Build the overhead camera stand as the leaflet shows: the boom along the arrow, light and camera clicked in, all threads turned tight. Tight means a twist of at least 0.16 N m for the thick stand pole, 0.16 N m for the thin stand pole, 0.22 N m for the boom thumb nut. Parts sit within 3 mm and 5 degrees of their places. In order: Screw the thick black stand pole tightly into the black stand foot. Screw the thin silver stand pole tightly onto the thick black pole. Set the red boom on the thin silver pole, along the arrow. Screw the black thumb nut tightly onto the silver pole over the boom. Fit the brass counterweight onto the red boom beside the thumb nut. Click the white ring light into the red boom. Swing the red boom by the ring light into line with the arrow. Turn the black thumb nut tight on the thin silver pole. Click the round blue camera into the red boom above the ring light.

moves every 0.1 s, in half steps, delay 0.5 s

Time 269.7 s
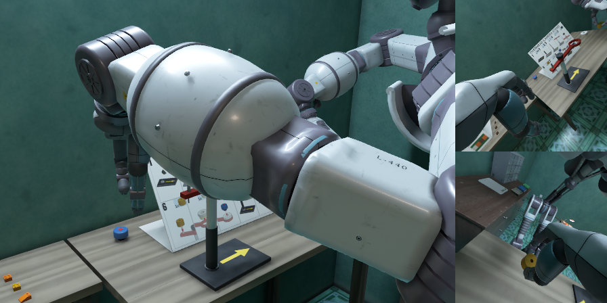C518 R572617566500600501562500422029t521533653i534583654m509582654e637529645 L458573416500600500534500406060t521482653i534402655m509401654e549547325

R424448430498510500500e420474470
R424448430498510500500e418474464
R424448430498512502500e422472460
R424450430500512502500e424474458
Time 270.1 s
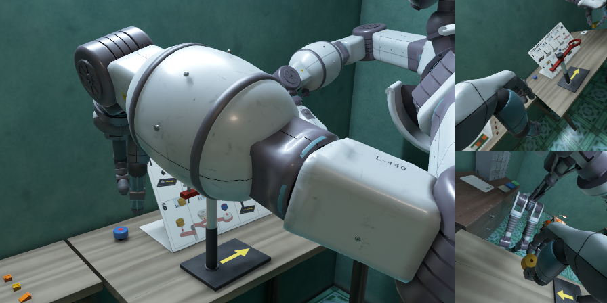C518 R557606552500600501556500417029t521533653i534583654m509582654e619524641 L458573416500600500534500406060t521482653i534402655m509401654e549547325

R424450430500510502500e424470452
R424454428498510502500
R422452426498510502500
R424458428500510502500
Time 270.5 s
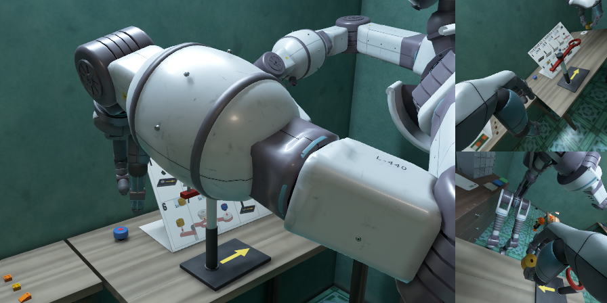C518 R542595538501600500551500414029t521533653i534583654m509582654e601517634 L458573416500600500534500406060t521482653i534402655m509401654e549547325

R422458428500510502500
R422458426500510502500
R422460426498510502500
R420462424498510502500
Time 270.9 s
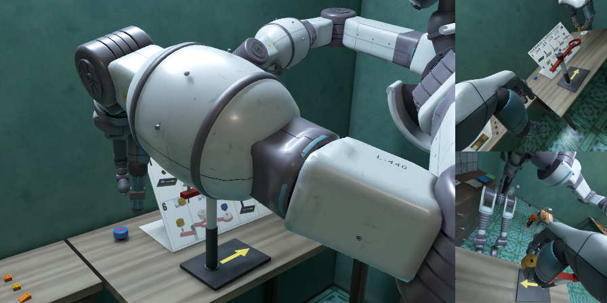C518 R527585523500600500544500410029t521533653i534583654m509582654e585511624 L458573416499600500534500406060t521482653i534402655m509401654e549546324

R420468424500508502500e436480422
R418474424500508502500e440480420
R418478424500508502500
R418492424500508502500
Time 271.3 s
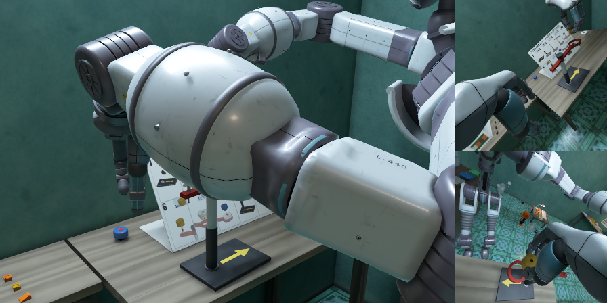C518 R511576508501600501538500407029t521533653i534583654m509582654e570507612 L458573416500600500534500406060t521482653i534402655m509401654e549546324

R418506424500508502500
R432530438500506502500
R456548460500506504500
R478552484
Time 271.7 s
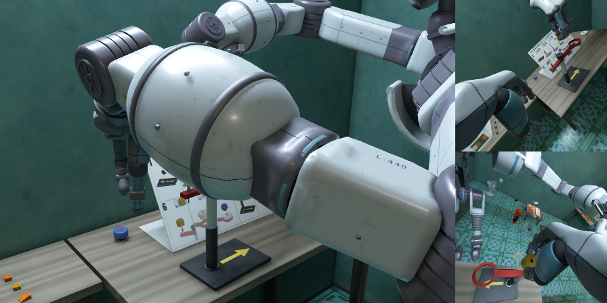C518 R494569492501600500532500405029t521533653i534583654m509582654e557503596 L458573416500600500534500406060t521482653i534402655m509401654e549547325

R492542500
R500530504
R502520502
R500512500
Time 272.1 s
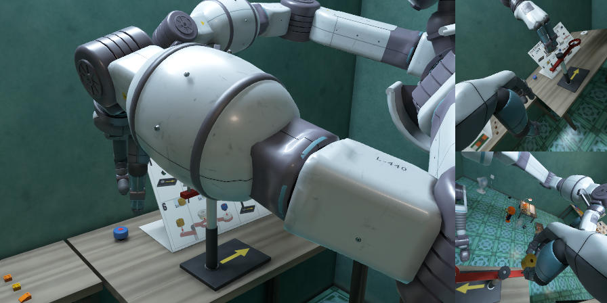C518 R479570477502600500527500404029t521533653i534583654m509582654e545506578 L458573416500600500534500406060t521482653i534402655m509401654e549547325

R500506500
hold
hold
hold
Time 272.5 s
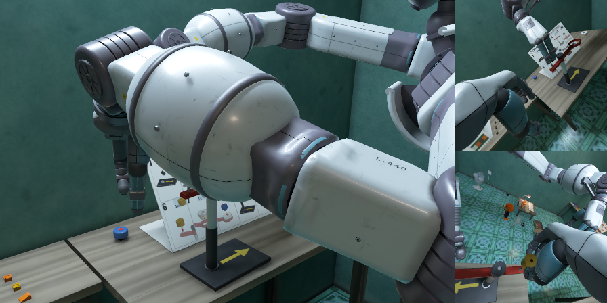C518 R476579475500600500526500403029t521533653i534583654m509582654e543510576 L458573416500600500534500406060t521482653i534402655m509401654e549547325

hold
R498502502
R498506504
R498512502
